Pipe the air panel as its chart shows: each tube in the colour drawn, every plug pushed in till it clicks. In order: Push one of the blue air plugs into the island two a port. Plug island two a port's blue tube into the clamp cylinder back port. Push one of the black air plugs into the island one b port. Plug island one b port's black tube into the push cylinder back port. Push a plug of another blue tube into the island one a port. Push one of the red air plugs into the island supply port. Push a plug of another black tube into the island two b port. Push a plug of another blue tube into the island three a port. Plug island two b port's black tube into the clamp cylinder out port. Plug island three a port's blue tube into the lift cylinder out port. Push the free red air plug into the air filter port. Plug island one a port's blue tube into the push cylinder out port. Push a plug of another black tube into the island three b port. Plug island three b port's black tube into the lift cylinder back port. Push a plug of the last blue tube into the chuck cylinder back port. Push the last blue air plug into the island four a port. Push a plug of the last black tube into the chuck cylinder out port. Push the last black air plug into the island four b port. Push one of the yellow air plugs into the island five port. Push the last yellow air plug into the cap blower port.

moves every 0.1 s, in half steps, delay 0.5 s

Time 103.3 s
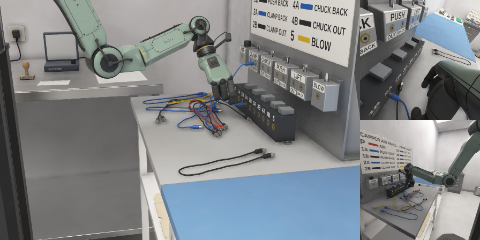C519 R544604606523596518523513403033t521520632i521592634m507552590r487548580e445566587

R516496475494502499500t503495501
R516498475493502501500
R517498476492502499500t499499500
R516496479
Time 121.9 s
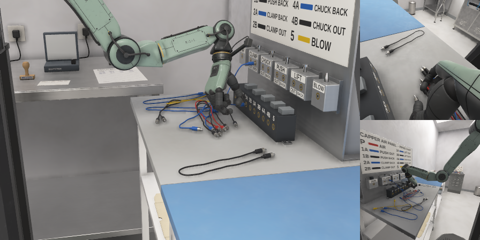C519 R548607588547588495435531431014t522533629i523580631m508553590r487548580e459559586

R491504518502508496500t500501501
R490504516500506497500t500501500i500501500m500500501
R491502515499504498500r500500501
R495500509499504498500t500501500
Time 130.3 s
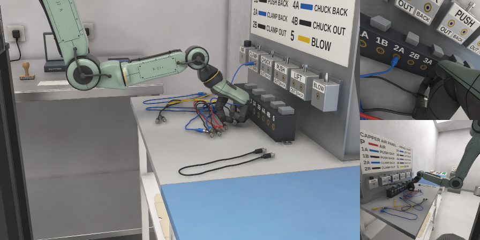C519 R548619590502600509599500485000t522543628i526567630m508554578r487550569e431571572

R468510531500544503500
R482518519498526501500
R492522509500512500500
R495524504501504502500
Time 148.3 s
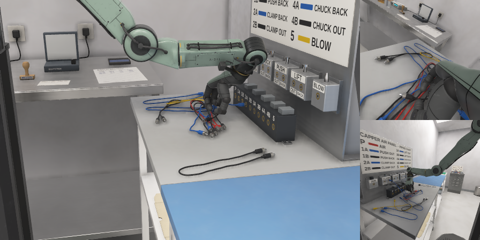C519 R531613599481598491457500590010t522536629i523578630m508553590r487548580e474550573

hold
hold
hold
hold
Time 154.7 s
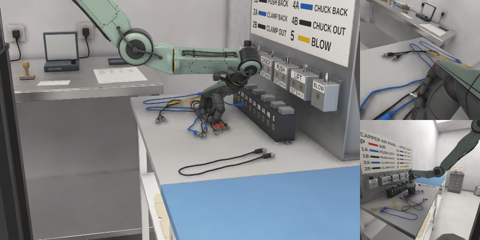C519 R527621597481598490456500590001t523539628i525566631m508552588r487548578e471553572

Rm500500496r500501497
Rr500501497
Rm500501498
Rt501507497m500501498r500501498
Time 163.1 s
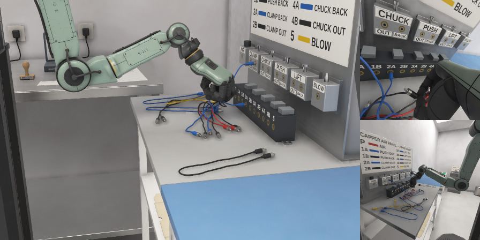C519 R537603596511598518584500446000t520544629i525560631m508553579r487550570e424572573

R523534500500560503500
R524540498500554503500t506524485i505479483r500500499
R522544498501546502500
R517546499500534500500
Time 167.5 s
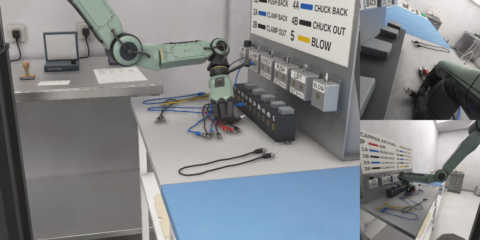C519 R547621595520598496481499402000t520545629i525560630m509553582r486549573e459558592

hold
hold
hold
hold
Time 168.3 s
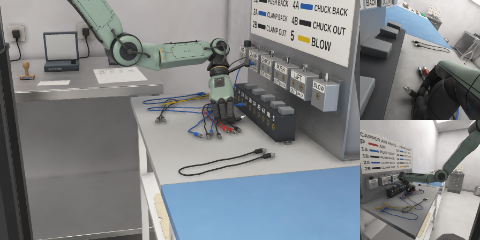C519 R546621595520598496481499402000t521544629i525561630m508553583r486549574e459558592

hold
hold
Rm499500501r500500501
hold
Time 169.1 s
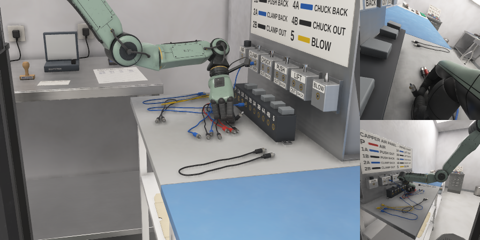C519 R546621595520598496481499402000t522545629i525561631m509552584r486549575e459558592

hold
hold
hold
hold
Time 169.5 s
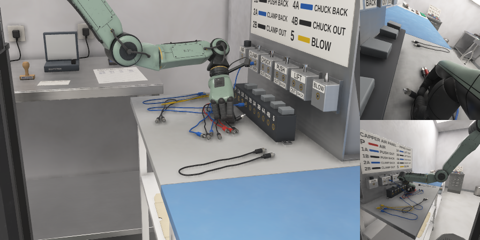C519 R546621595520598495481499402000t522544629i525561631m508552585r486549576e459558592

hold
hold
hold
hold
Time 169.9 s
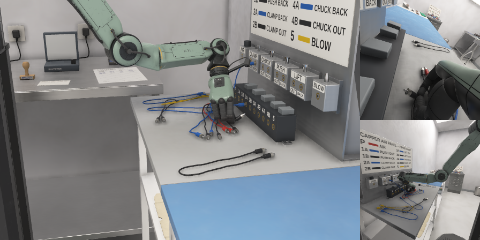C519 R546621595520598495481499402000t522545629i525560631m508552585r486549576e459558592

hold
hold
Rt501506497i501494496
Rm500500499r500500499
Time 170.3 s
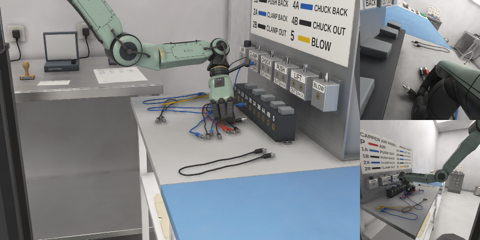C519 R546621595520598496481500402000t522544629i525560631m508552585r486549576e459558592

Rt501507497i501493496
Ri502493495
Rt501506497i501494496
hold
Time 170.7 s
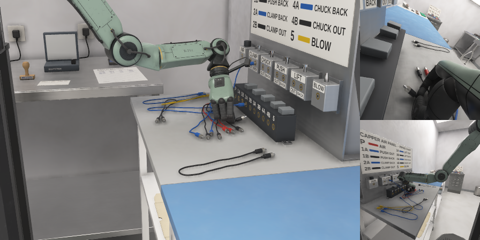C519 R546621595520598495481499402000t522545629i525560631m508552585r486549576e459558592

Rt500505498i500495497
hold
Rt502505498
hold
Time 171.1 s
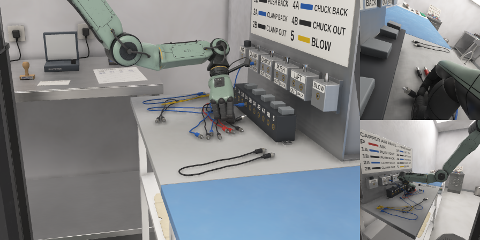C519 R546621595520598495481499402000t522545629i525561631m508552584r486549575e459558592

hold
hold
hold
hold
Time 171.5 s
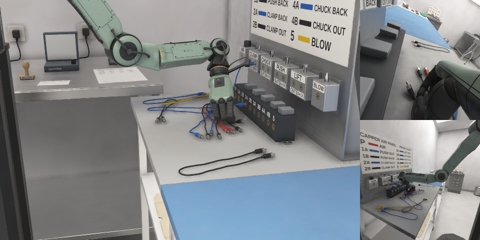C519 R546621595520598495481499402000t521545629i525561631m508552584r486549575e459558592

hold
hold
hold
hold
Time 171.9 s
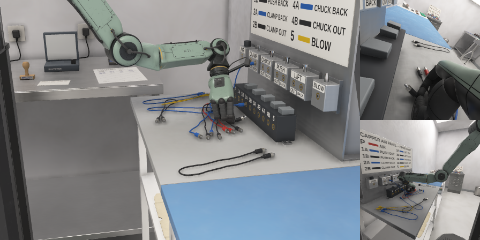C519 R546621595520598495481499402000t521545629i525561631m508552584r486549575e459558592

hold
hold
Rm500500501r500500501
hold
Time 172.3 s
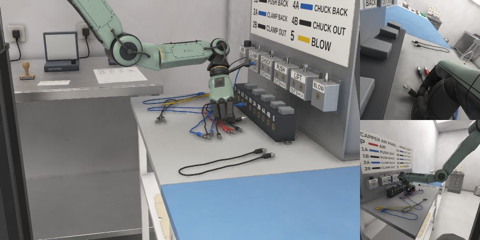C519 R546621595520598495481499402000t521545629i525561631m508552584r486549575e459558592

hold
hold
hold
hold
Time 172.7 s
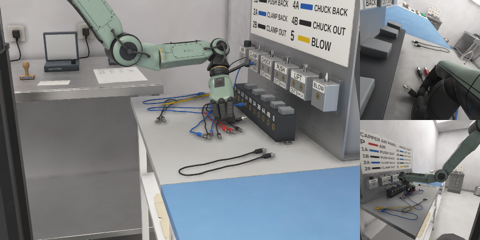C519 R546621595520598495481499402000t521545629i525561631m508552584r486549575e459558592

hold
hold
hold
hold
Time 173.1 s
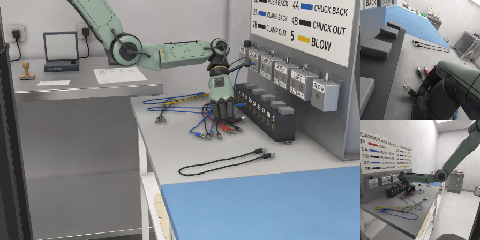C519 R546621595520598496481499402000t521545629i525561631m508552585r486549576e459558592

R500498500
R500496500t501502498i500500498m500500501r500500501
R500494500t501495499i499509499m500500503r500499503
R500494500t501490501i498516500r500499504
R501496502t501490501i498516501m500500503
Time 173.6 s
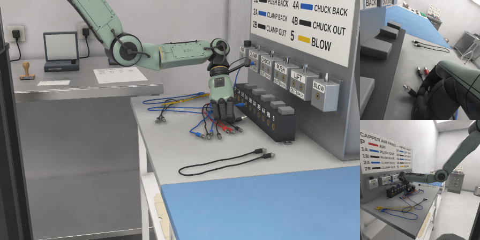C519 R546621595520598496481499402000t521545629i525561631m508552585r486549576e459558592

hold
hold
hold
hold
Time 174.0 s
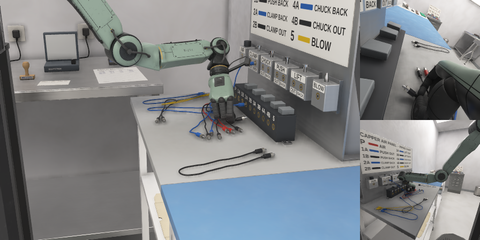C519 R546620595520598495481499402000t522543628i525565629m508552587r486548578e459558592

hold
hold
hold
hold
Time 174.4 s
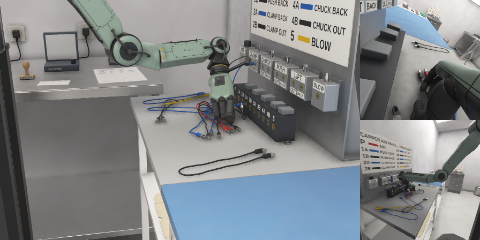C519 R547620595520598495481499402011t522535629i523578631m508552589r486548580e459558592

R499492498500490500500t500499500i500501500
R500486497500476500500
R501486502500464500500
R504488505502456499500
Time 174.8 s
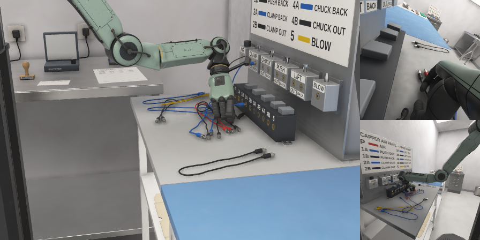C519 R547620595520598495481499402011t522535629i523578631m508552589r486548580e459558592

R509494511500444497500
R515500516501434494500
R519504521502428496500
R518506522502430496500
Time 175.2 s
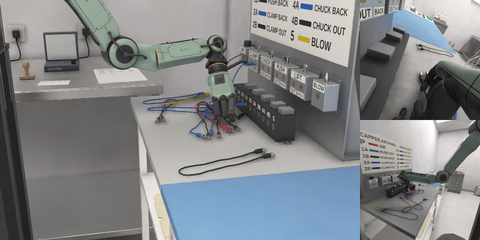C519 R547618595520598498493500400012t522534629i523579631m508552589r486548580e456560591

R516510520502446496500
R513516520502466496500
R508520514503484497500
R502522506502494499500
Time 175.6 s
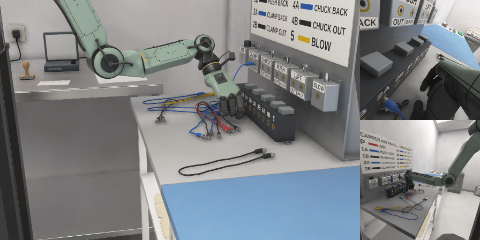C519 R549617598520598508537500407013t522534629i523579631m508552589r486548580e446565585

hold
hold
hold
R500502500
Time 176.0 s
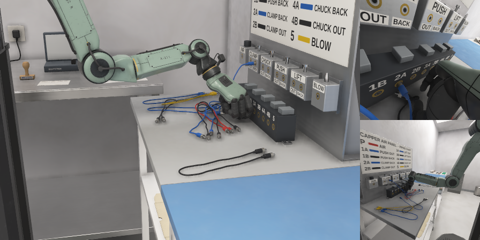C519 R552619603518597516567500426013t522534629i523579631m508552589r486548580e439568581

hold
R501502504
R501504507t500502500i500498500
Rt500505500i500495500
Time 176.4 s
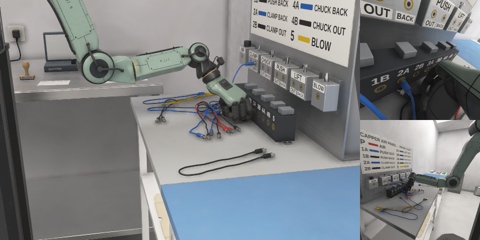C519 R553622604518597516568500427013t522534629i523579631m508552589r486548580e439568581

hold
Ri501495500
R500504500i501495500
Ri501495500
Rt500501500i500495500
Rt500502500i500495500
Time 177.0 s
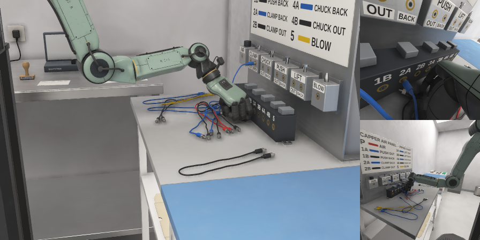C519 R553622604518597516568500427009t522536628i523577630m508552589r486548580e439568581

R500506500t500503501i500495500
Rt500504501i501495500
Ri501495500
R500506500t499500500i500497499
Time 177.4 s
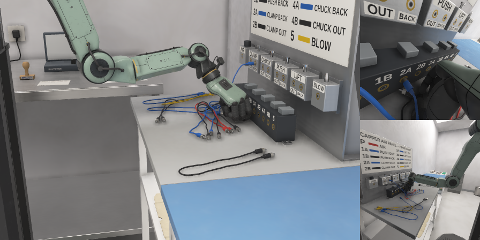C519 R553622605518597517568500427003t522539628i524571631m508552589r486548580e439568581

Rt500503499i501496498r500500499
R499506498t500506497i501494496m500500497r500500497
R499504498t501508497i502492496m500500496r500500496
Ri501492496
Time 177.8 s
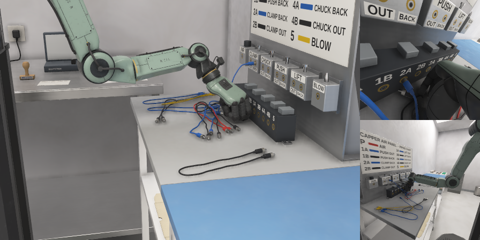C519 R553622605518597517568500427000t523541629i524567631m508552589r486548580e439568581

Rm500500496r500500496
Rm500500496
Rt500505498m500500496r500500497
R499502498m500500496r500501497
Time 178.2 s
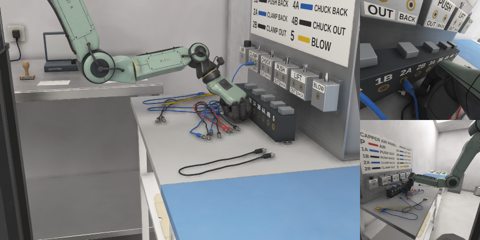C519 R553622605518597516568500427000t523543628i525566631m508552588r486548579e439568581

R495498491500502500500i502493496m500500496r500501497
R492496481500504500500r500501497
R489494470500508500500t500504499i501494497m500501497r500501497
R486494460500514500500t499502500i500496498
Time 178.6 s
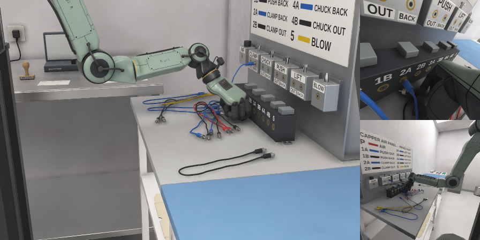C519 R553622605518597516568500427000t523546627i525564630m508552583r486548574e439568581

R484496454500516500500t499501501i500497499m500501499r500502499
R484500454500518500500m500501501
R487500464500514500500t499502500r500501501
R490504475498510501500i500496497m500500502
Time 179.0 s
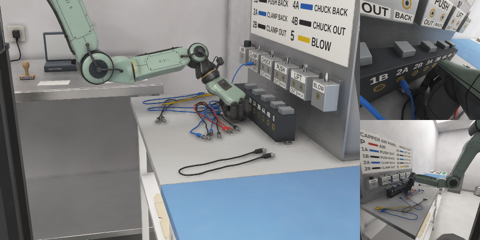C519 R552622603518597516567500426000t524546627i526563630m508552578r486549570e438569580

R496504485r500499501
hold
Ri501496498
hold
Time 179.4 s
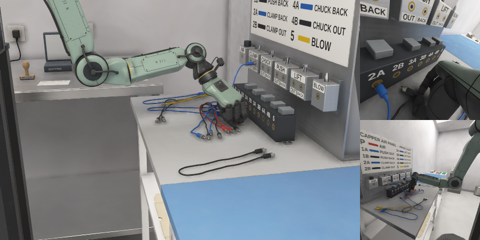C519 R548621593520597514558500419000t523546628i526563631m508553577r486551568e435570578

hold
hold
hold
hold
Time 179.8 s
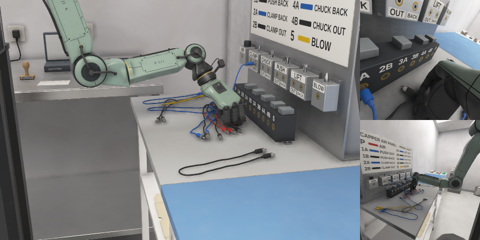C519 R547621589520597513555500416000t523546628i525563631m508553579r486551569e434570577

hold
hold
hold
hold
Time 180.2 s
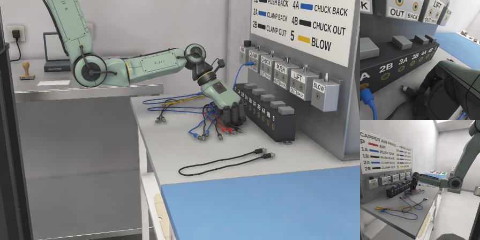C519 R547621589520597513555500416000t523546628i525563631m508553579r486550569e434570577

hold
hold
hold
hold
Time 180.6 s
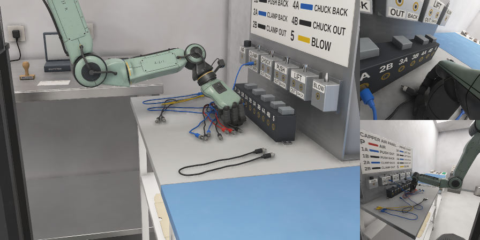C519 R547621589520597513555500416000t523546628i525563631m508553579r486550569e434570577

hold
hold
hold
hold
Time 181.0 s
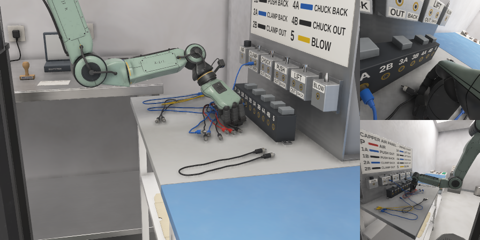C519 R547621589520597513555500416000t523546628i525563631m508553579r486550569e434570577

hold
hold
hold
hold
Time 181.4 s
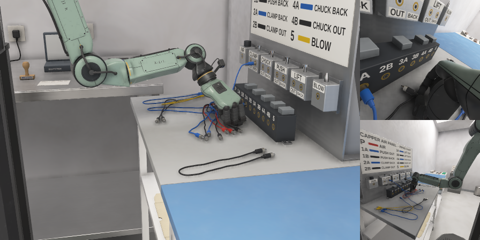C519 R547621589520597513555500416000t523546628i525563631m508553579r486550569e434570577

hold
hold
hold
hold
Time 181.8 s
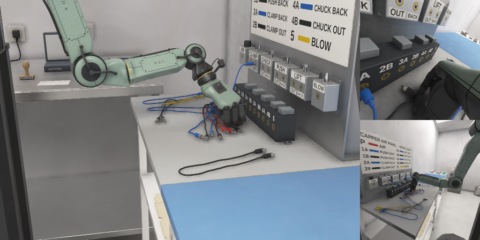C519 R547621589520597513555500416000t523546628i525563631m508553579r486550569e434570577

hold
hold
hold
hold
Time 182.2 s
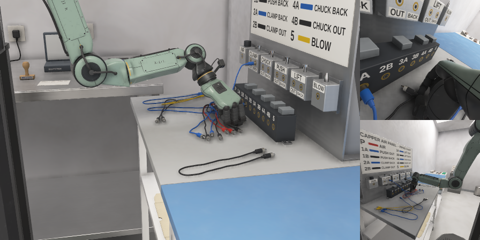C519 R547621589520597513555500416000t523546628i525563631m508553579r486550569e434570577

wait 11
Rt499501500i500498498m500500501r500500502
Rt499496500i499505499m500499505r500499505
Rt499491501i498512499m500498506r500499507
Rt500491501i499512499m500500504r500499507
Rt500492501i499509500m500500503r500499506
Rt500495500m500501506
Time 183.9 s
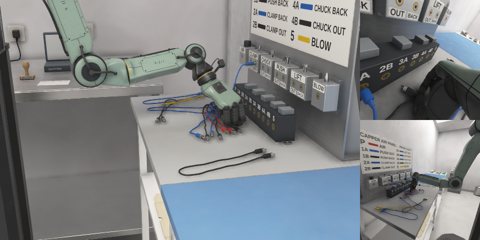C519 R547621589520597513555500416000t523546628i525563631m508553579r486550569e434570577

Rt500496500
hold
R499492498t500499500
R499482498
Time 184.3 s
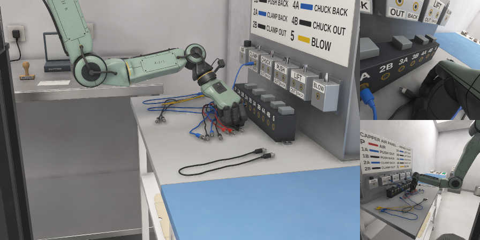C519 R547621589520597513555500416007t522537629i524575630m508552584r486549577e434570577

R500482500t500501500
hold
R500498500t500502500
hold
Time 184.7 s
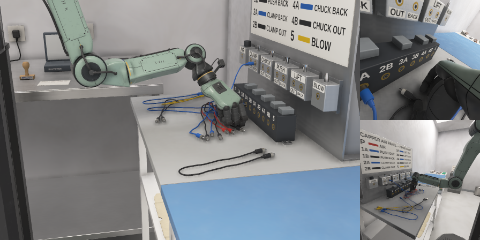C519 R547621589520597513555500416013t522533629i523577631m508553590r486548580e434570577

hold
hold
hold
hold
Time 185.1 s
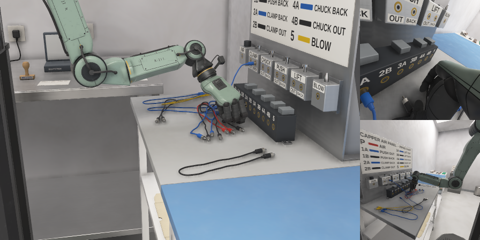C519 R547618589520597513555500416012t522534629i523577631m508553590r486548580e434570577

hold
hold
hold
hold
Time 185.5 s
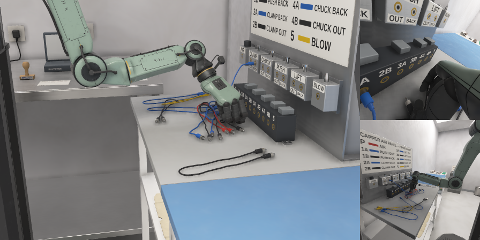C519 R547618589520597513555500416011t522535629i523577631m508553590r486548580e434570577

hold
hold
hold
hold
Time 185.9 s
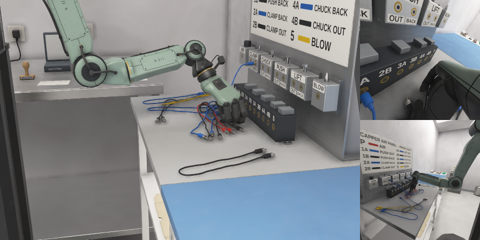C519 R547618589520597513555500416011t522535629i523577631m508553590r486548580e434570577

hold
R500498503500504500500
R498490507500516500500
R497482513500530500500
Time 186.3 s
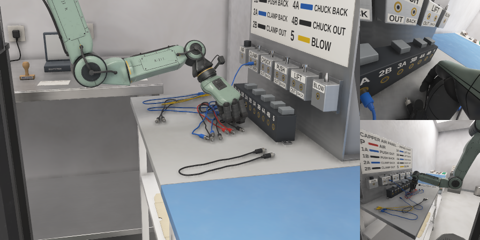C519 R547618589520597513555500416011t522535629i523577631m508553590r486548580e434570577

R498486517500548500500
R498494520501560502500
R498498520501564502500
R498500520500566500500
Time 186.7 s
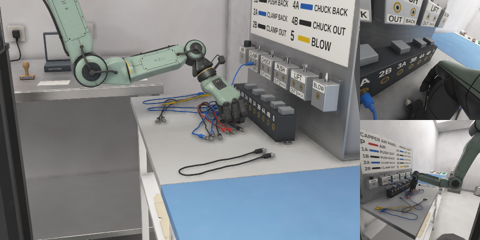C519 R547618590521597512552500415011t522535629i523577631m508553590r486548580e434570577

R498502520498564501500
R497506518500556503500
R497516515501538502500
R498524510501522502500
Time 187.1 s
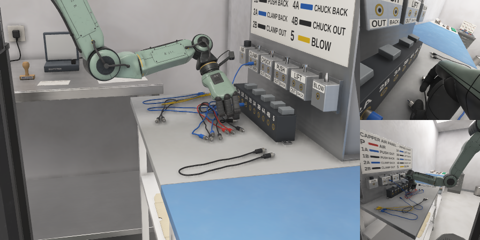C519 R546615593524597504517500401011t522535629i523577631m508553590r486548580e443567583

R498524504
R500520500
hold
R500504500
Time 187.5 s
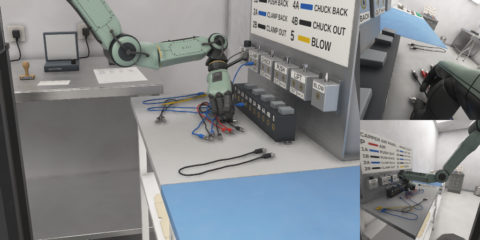C519 R546617596524597493473500404011t522535629i523577631m508553590r486548580e458558593

R500502500
hold
hold
hold
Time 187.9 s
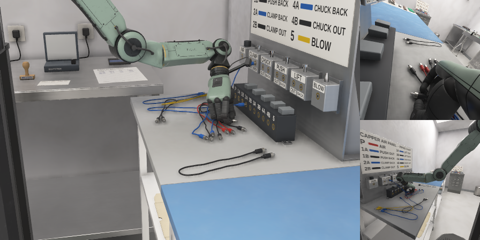C519 R545622597523597492467500406011t522535629i523577631m508553590r486548580e462555595

hold
R500502500
Rt499503500i500496500
R500504500t500504500i501495500
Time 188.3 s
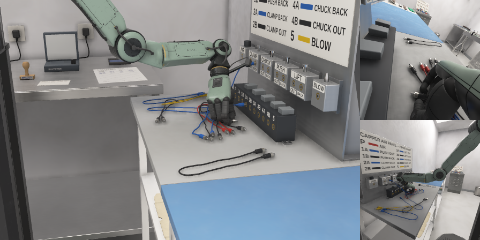C519 R546622597523597492467500406011t522535629i523577631m508553590r486548580e462555595

hold
Ri500495500
R500502500t500502500i500495500
Ri500495500
R500504500t500502500i501495500
Rt500499500i500499499
